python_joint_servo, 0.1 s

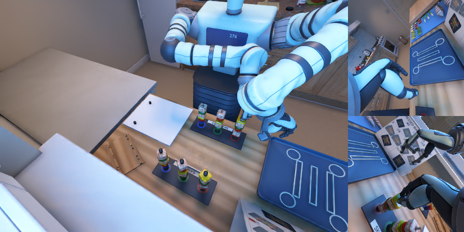R joints 104 7 -70 89 87 -107 118, 419 199 160, 3 1 -100, 94 33 4, 5, tips 14 30 104, 18 46 105, 4 48 105. L joints 130 54 -129 85 -104 126 -67, 496 296 200, -4 -2 -100, 55 -84 0, 27, tips 13 -12 105, 13 -67 105, 5 -37 62. Torso joints 229. Base. Camera 857 199 634, -52 -38 -77, -51 86 -8
right.servo_j([1.806, 0.117, -1.223, 1.562, 1.513, -1.868, 2.062])
right.gripper.move(0.005)
right.move_thumb(0.014, 0.030, 0.104)
right.move_index(0.018, 0.046, 0.105)
right.move_middle(0.004, 0.048, 0.105)
left.servo_j([2.262, 0.939, -2.246, 1.480, -1.822, 2.191, -1.166])
left.gripper.move(0.027)
left.move_thumb(0.013, -0.012, 0.105)
left.move_index(0.013, -0.067, 0.105)
left.move_middle(0.005, -0.037, 0.062)
torso.move(0.229)
base.move(0.000, 0.000, 0.000)

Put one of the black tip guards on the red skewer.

right.gripper.move(0.007)
right.move_thumb(0.014, 0.029, 0.104)
right.move_index(0.018, 0.047, 0.105)
right.move_middle(0.004, 0.050, 0.105)
left.gripper.move(0.028)
left.move_thumb(0.013, -0.011, 0.105)
